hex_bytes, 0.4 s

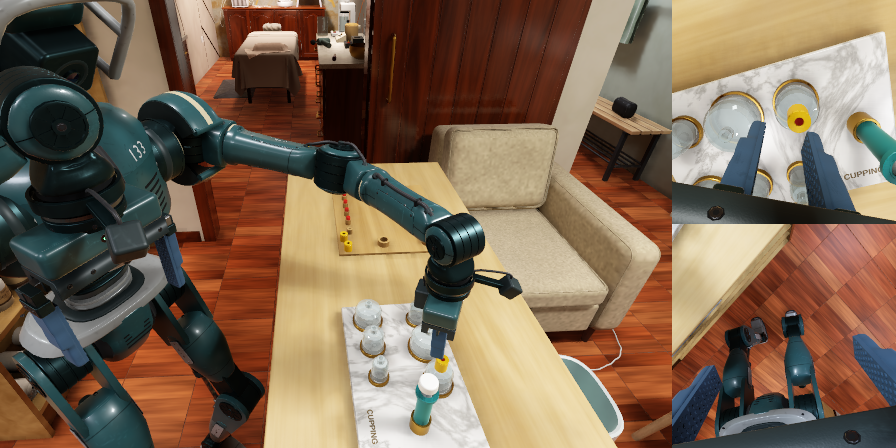R -216 306 285, 0 100 0, -48 0 -88, 110. L 174 521 417, 6 100 -1, -41 2 -91, 32. Base. Camera 637, 0 57 82, 100 0 0

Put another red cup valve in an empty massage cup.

80080080080080080000052C48B78A8017D564FB64800800800
